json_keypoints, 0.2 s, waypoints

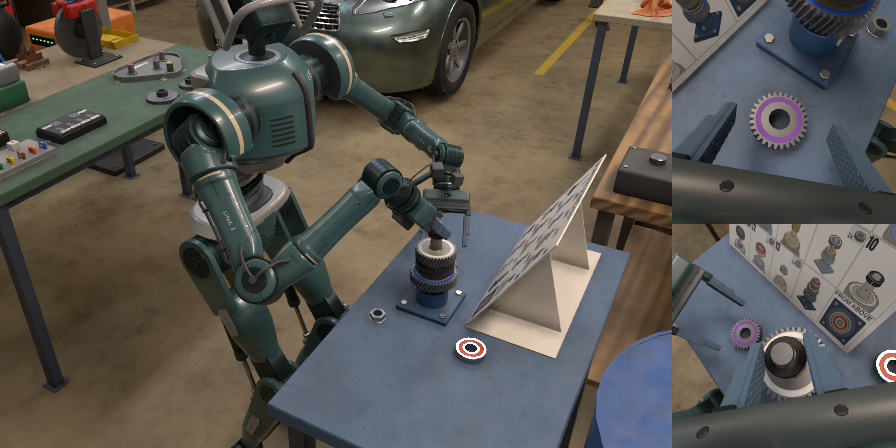R 482 -21 1001, 36 57 -74, 85 -53 1, 37. L 441 133 864, 27 -63 -72, -92 -39 0, 88. Base. Camera 894 -1123 1756, -43 72 -54, 86 51 -1
{"right": {"points": [439.2, -89.5, 1089.2, 458.1, -6.1, 1000.4, 506.4, -36.0, 1000.7]}, "left": {"points": [408.7, 209.0, 951.0, 391.7, 111.7, 864.1, 490.7, 153.9, 864.2]}, "base": [0.0, 0.0, 0.000]}

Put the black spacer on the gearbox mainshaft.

{"right": {"points": [439.1, -89.1, 1069.5, 462.8, -9.0, 980.4, 501.7, -33.1, 980.7]}, "left": {"points": [408.5, 208.8, 950.8, 391.5, 111.6, 864.0, 490.6, 153.7, 864.1]}, "base": [0.1, -0.4, 0.000]}
